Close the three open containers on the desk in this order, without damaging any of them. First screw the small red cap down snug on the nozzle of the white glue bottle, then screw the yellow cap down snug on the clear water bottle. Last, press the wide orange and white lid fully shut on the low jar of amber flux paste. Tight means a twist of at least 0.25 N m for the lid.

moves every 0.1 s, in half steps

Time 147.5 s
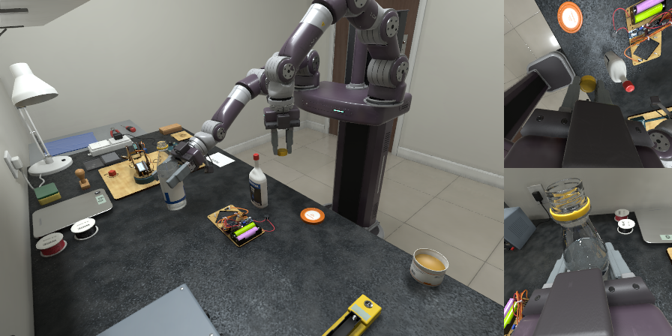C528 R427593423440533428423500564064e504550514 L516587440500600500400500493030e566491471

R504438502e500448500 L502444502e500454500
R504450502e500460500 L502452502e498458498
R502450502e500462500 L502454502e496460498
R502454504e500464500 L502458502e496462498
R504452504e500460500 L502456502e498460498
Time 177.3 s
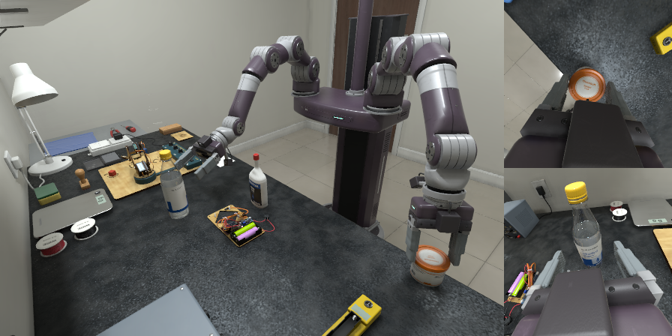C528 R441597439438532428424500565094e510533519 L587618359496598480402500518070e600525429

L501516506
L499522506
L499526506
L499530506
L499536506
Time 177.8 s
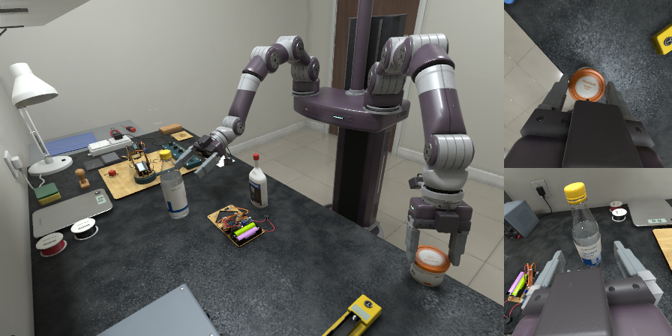C528 R441597439438532428424500565094e510533519 L587619359497598479402501518071e600526428

L499540506
L499538506504500504500
L499540506
L499540506
L499546506
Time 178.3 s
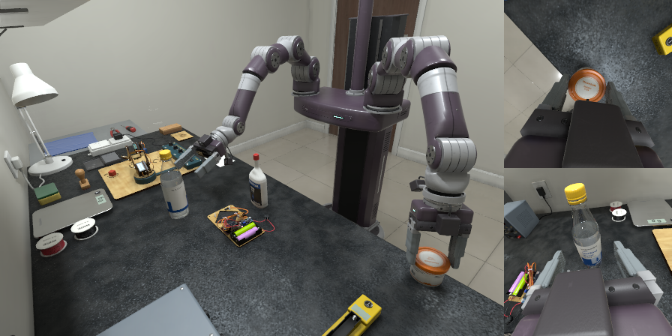C528 R442597440438532428424500565094e510533519 L587620359495598479402499518070e600527428

L498502496500500500500
hold
hold
hold
hold
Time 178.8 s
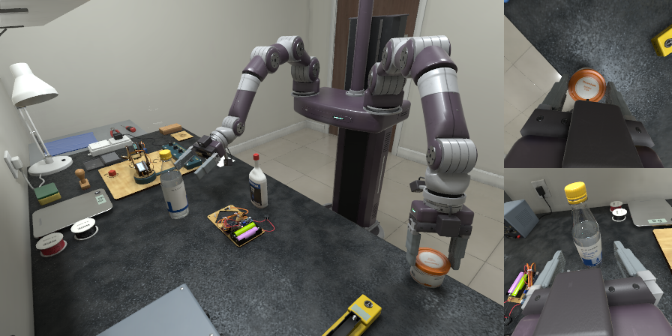C528 R441597439438532428424500566094e510533519 L587620358495598479402499518070e600526428

hold
L500498502
hold
hold
R500498504
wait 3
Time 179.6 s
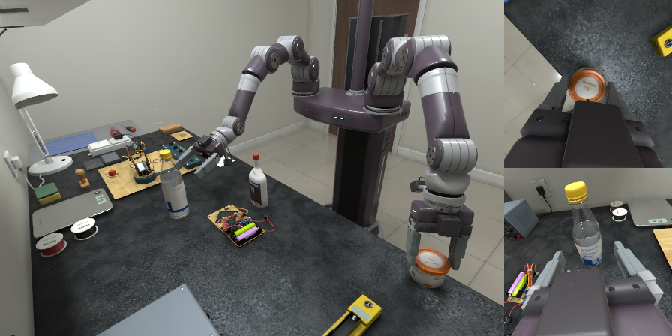C528 R441598439438532428424500565094e510533519 L587620358495598479402499518070e600526428

hold
L502500502500500498524
L502502502
hold
hold
L500498504
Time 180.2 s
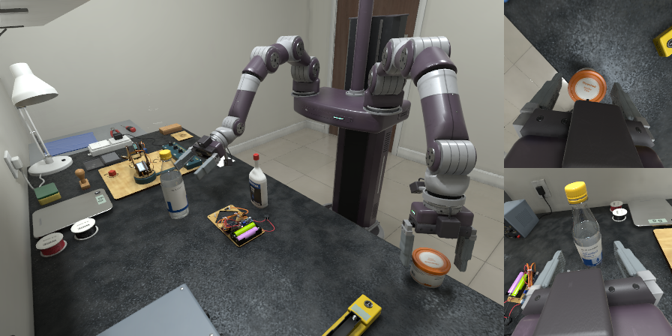C528 R441598439438532428424500565094e510533519 L587621358496598479402500518094e600526428

hold
hold
hold
L502476504
L501452506
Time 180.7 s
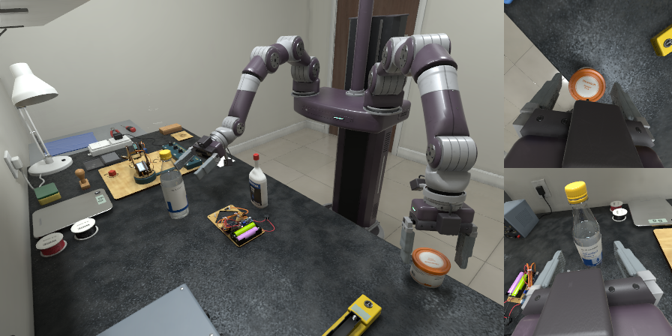C528 R441598438438532428424500565094e510533519 L587618359496598479402500518094e600525429

L504434520
L507426537
L508430547
L508442549
L507460539
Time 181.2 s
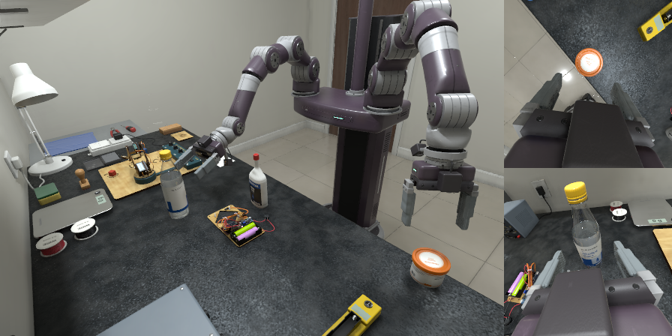C528 R441598439438532428424500565094e510533519 L589601368496597478402500518094e602508438

L506474527
L503486514
hold
hold
hold
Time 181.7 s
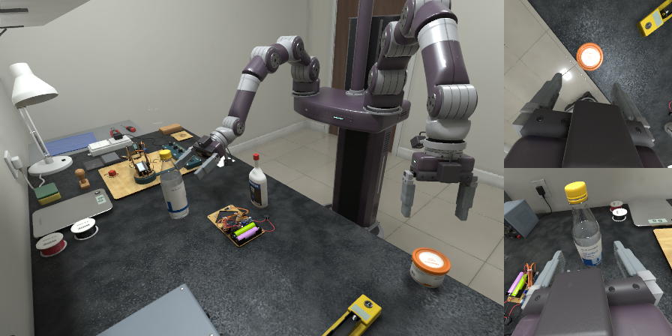C528 R441598439438532428424500565094e510533519 L589598371496598479402500518094e602505441

hold
hold
hold
hold
hold
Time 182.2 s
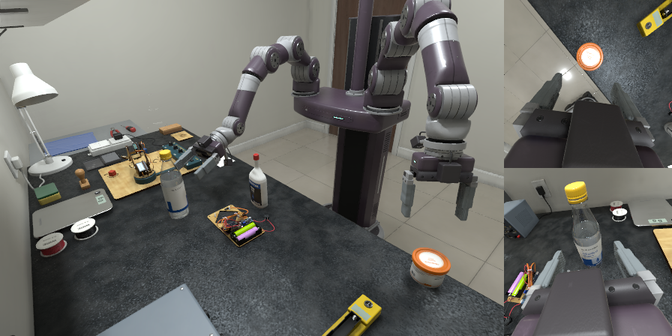C528 R441598439438532428424500565094e510533519 L589598371496598479402500518094e602505441

hold
hold
hold
hold
hold
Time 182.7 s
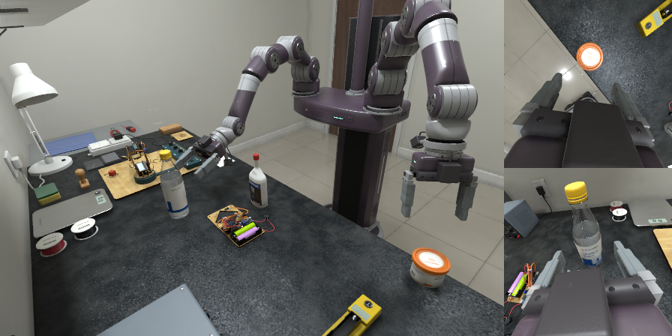C528 R441598439438532428424500565094e510533519 L589599371496598479402500518094e602505441

done
